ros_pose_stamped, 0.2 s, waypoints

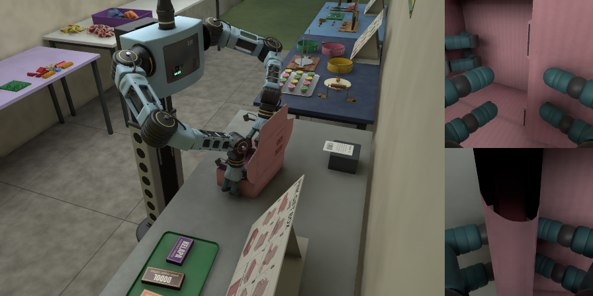R 424 -115 -1, 1 -8 -100, -3 100 -8, 7, tips 19 -6 108, 19 17 107, -19 17 107, -19 -6 107. L 417 55 101, 1 -42 -91, -3 91 -42, 38, tips 19 27 111, 19 -27 112, -19 -27 112, -19 27 111. Base. Camera 1005 -967 919, -49 66 -57, 81 58 -3
right_pose: {position: {x: 0.4241, y: -0.1147, z: -0.0013}, orientation: {x: -0.015, y: 0.999, z: -0.042, w: 0.006}}
right_gripper: {position: 0.0069}
right_thumb: {thumb_x: 0.0186, thumb_y: -0.0062, thumb_z: 0.1081}
right_index: {index_x: 0.0186, index_y: 0.0169, index_z: 0.1071}
right_middle: {middle_x: -0.0186, middle_y: 0.0168, middle_z: 0.1071}
right_ring: {ring_x: -0.0186, ring_y: -0.0062, ring_z: 0.1071}
left_pose: {position: {x: 0.4170, y: 0.0548, z: 0.1011}, orientation: {x: 0.017, y: -0.977, z: 0.214, w: 0.000}}
left_gripper: {position: 0.0380}
left_thumb: {thumb_x: 0.0185, thumb_y: 0.0269, thumb_z: 0.1112}
left_index: {index_x: 0.0186, index_y: -0.0273, index_z: 0.1119}
left_middle: {middle_x: -0.0186, middle_y: -0.0273, middle_z: 0.1117}
left_ring: {ring_x: -0.0186, ring_y: 0.0267, ring_z: 0.1110}
base: {forward: 0.0000, left: 0.0000, turn_left: 0.000}

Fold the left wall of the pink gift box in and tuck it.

right_pose: {position: {x: 0.4232, y: -0.1158, z: -0.0138}, orientation: {x: -0.016, y: 0.999, z: -0.043, w: 0.003}}
right_gripper: {position: 0.0053}
right_thumb: {thumb_x: 0.0186, thumb_y: -0.0049, thumb_z: 0.1076}
right_index: {index_x: 0.0186, index_y: 0.0165, index_z: 0.1070}
right_middle: {middle_x: -0.0186, middle_y: 0.0162, middle_z: 0.1068}
right_ring: {ring_x: -0.0186, ring_y: -0.0041, ring_z: 0.1065}
left_pose: {position: {x: 0.4176, y: 0.0578, z: 0.0848}, orientation: {x: 0.015, y: -0.973, z: 0.229, w: -0.004}}
left_gripper: {position: 0.0391}
left_thumb: {thumb_x: 0.0185, thumb_y: 0.0279, thumb_z: 0.1122}
left_index: {index_x: 0.0186, index_y: -0.0271, index_z: 0.1118}
left_middle: {middle_x: -0.0186, middle_y: -0.0273, middle_z: 0.1116}
left_ring: {ring_x: -0.0186, ring_y: 0.0279, ring_z: 0.1122}
base: {forward: -0.0002, left: 0.0000, turn_left: 0.000}
